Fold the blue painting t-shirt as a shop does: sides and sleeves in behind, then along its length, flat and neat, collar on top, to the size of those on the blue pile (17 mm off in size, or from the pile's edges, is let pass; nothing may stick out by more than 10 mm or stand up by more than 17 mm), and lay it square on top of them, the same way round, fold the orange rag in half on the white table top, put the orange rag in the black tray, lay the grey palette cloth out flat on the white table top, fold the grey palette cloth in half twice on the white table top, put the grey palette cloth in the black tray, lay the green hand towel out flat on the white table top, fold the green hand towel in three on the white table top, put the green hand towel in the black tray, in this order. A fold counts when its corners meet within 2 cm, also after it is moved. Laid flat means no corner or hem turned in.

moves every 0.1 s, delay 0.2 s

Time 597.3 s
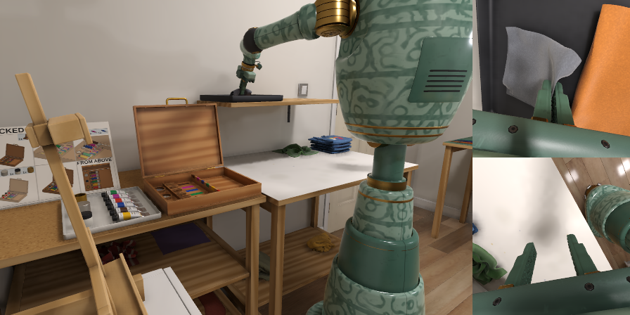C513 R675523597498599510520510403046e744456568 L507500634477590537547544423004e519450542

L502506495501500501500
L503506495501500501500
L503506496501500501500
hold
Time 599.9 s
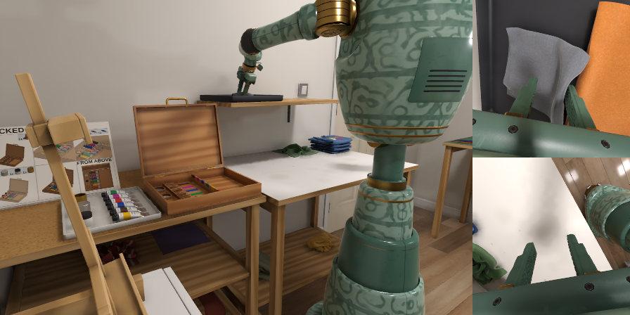C513 R675523597498599510520510403046e744456568 L507501633475588540546547425041e517451539

L502490495
L503486494
L504485494
L503485494
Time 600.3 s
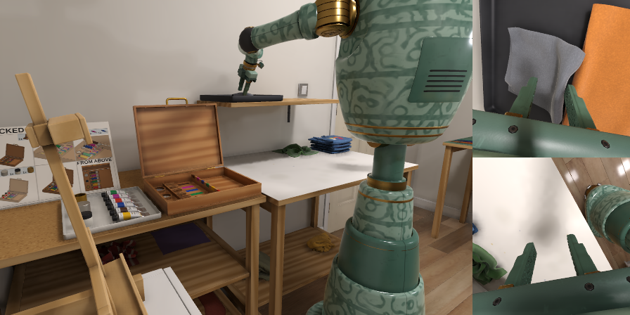C513 R675523597498599510520510403046e744456568 L508497631475588540546547425041e515450537

L503485494
L498488498
L487493506502500501500
L479496511503500502500
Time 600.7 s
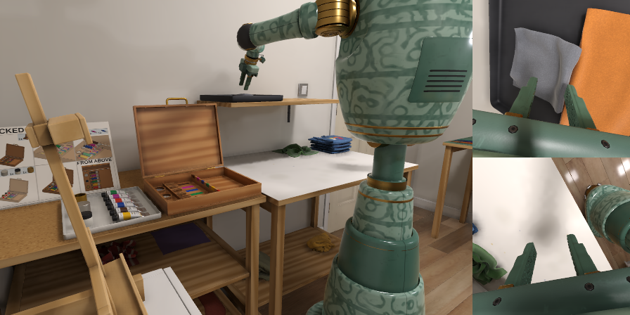C513 R675523597498599510520510403046e744456568 L510491629475588540546547425041e513447535

L477497512504500502500
L478497512504500503500
L477497512504500503500
L477496512504500502500
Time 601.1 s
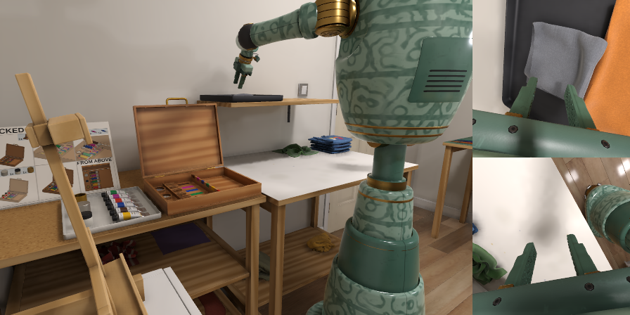C513 R675523597498599510520510403046e744456568 L501490633473586544545551427041e515447537

L478496512504500502500
L482497509503499502500
L492498504
L498498500501500501500
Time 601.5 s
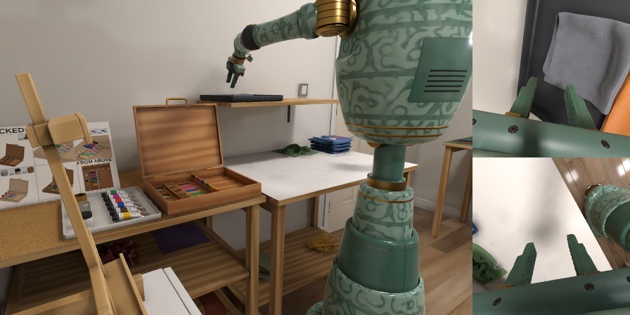C513 R675523597498599510520510403046e744456568 L492488639471583548544556430041e518447540

hold
L500500499
L499500499
L498500497 B500500498
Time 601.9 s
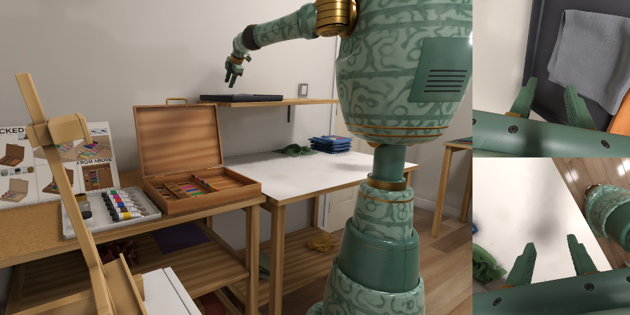C513 R675523597498599510520510403046e744456568 L490488639470582549543557430041e518447541

L495499494500499500500 B500501495
L493499491500498500500 B501502491
L491500488500498500500 B501502489
L489501485500497500500 B501502487
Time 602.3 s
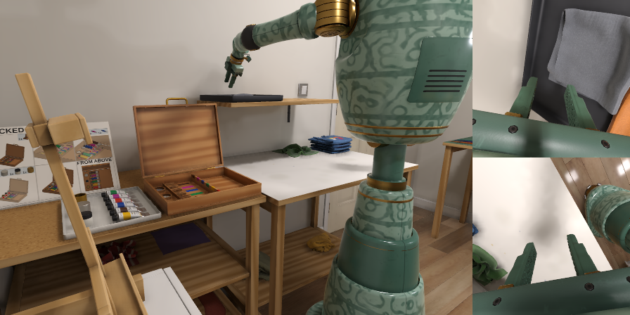C513 R676523597498599510519510402046e744456567 L490488639470582549543557430041e517447540

L488500483500497500500 B502503485
L486499480500496500500e485496483 B502504482
L484500479500496499500 B502504480
L482500477500496499500 B502504479
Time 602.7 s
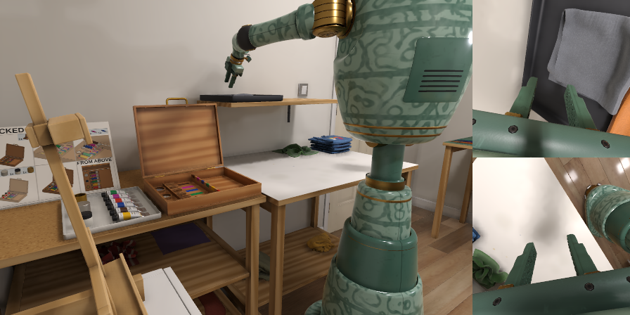C513 R679523595498599510515510402046e746456563 L490488639469582549543558431041e513448540

L483499476500496500500 B502504479
L482499476500496500500 B502504478
L481500475499495500500 B502504477
L481500475499495500500 B502504476
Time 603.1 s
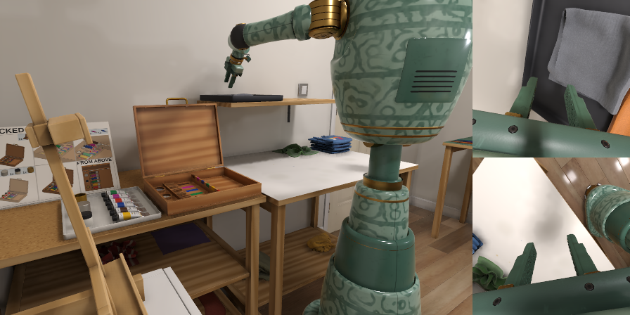C513 R683523593499599510509510401046e748457557 L490488639470582549543558431041e507447539

L481500475500495500500 B502504476
L482499475500495500500 B502504477
L483499476500496500500 B502504478
L483500478500496500500 B502504479
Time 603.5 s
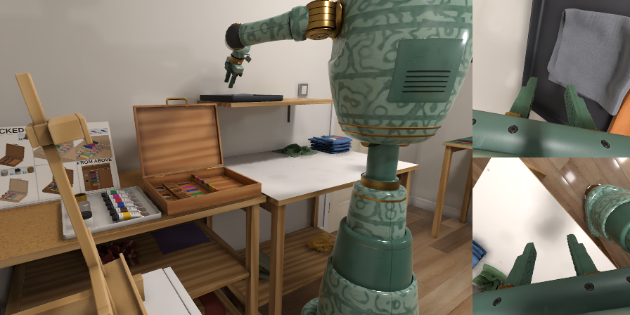C513 R689523590500599510502510401046e750457549 L490488639469582549543558431041e503446540

L484500480500496500500 B502504481
L486500481499497500500 B501503483
L487500483499497500500 B501503485
L490499486500497500500 B501502487
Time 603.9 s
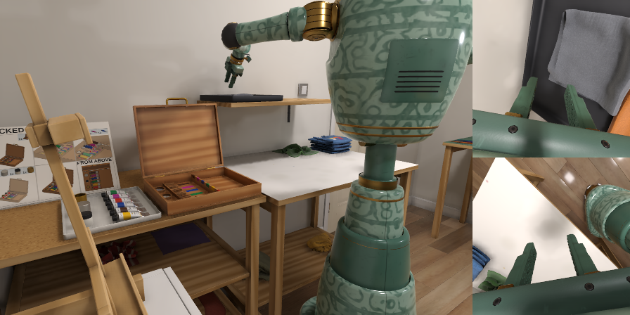C513 R693523587500599510496510401046e752457542 L490488639469582549543558431041e499446540

L492499489 B501502489
L493500492500499499500 B501502492
L496500494500499499500 B501501494
L498500496500499500500
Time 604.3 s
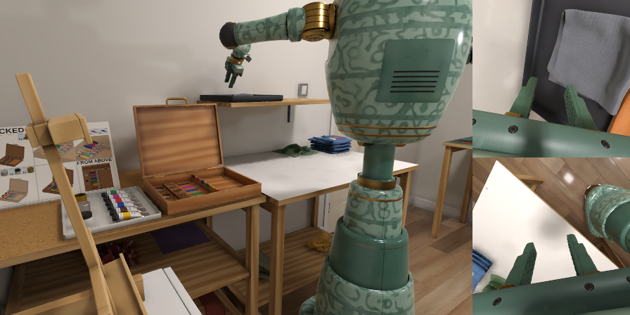C513 R695523585501599510492510401046e753457537 L490488639470582549543558430041e497445541

hold
hold
hold
hold
